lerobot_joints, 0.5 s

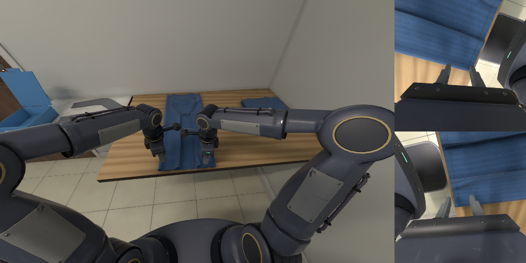R joints -1 22 35 106 -31 71 -36, 383 -82 60, 0 0 -100, 100 -8 0, 45. L joints -19 18 6 103 -22 67 -45, 407 111 67, 3 -1 -100, -98 -18 -2, 45. Torso joints 339. Base. Head -6 45. Camera 53 -9 556, 70 -8 -71, -11 -99 0
{"right_j1.pos": -1.3, "right_j2.pos": 22.4, "right_j3.pos": 34.8, "right_j4.pos": 105.6, "right_j5.pos": -30.6, "right_j6.pos": 71.1, "right_j7.pos": -35.9, "right_grip.pos": 41, "left_j1.pos": -19.0, "left_j2.pos": 18.2, "left_j3.pos": 6.1, "left_j4.pos": 103.3, "left_j5.pos": -21.9, "left_j6.pos": 67.1, "left_j7.pos": -44.5, "left_grip.pos": 41, "t1.pos": 339.4, "forward.pos": 0.0, "left.pos": 0.0, "turn_left.pos": 0.0, "pan.pos": -6.1, "tilt.pos": 45.1}

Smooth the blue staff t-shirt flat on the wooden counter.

{"right_j1.pos": -0.4, "right_j2.pos": 23.9, "right_j3.pos": 34.9, "right_j4.pos": 105.6, "right_j5.pos": -32.2, "right_j6.pos": 69.9, "right_j7.pos": -40.2, "right_grip.pos": 41, "left_j1.pos": -20.0, "left_j2.pos": 20.7, "left_j3.pos": 8.5, "left_j4.pos": 105.0, "left_j5.pos": -22.6, "left_j6.pos": 65.7, "left_j7.pos": -49.7, "left_grip.pos": 41, "t1.pos": 339.4, "forward.pos": -0.1, "left.pos": 0.0, "turn_left.pos": 0.0, "pan.pos": -6.0, "tilt.pos": 45.1}
